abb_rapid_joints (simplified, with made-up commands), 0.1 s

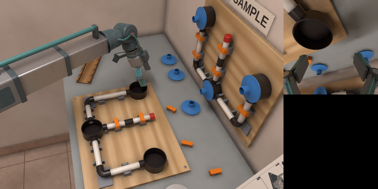R joints -27 87 137 137 -17 -74 58, 777 306 940, 34 -14 -93, 46 89 3, 90. Torso joints 696. Base. Camera 525 -455 1662, 20 66 -72, 96 -28 1
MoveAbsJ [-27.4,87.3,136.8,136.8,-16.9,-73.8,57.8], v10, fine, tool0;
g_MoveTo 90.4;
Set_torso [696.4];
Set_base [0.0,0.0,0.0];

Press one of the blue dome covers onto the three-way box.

MoveAbsJ [-25.6,88.3,187.8,187.8,-12.3,-80.2,68.4], v1500, fine, tool0;
g_MoveTo 52.7;
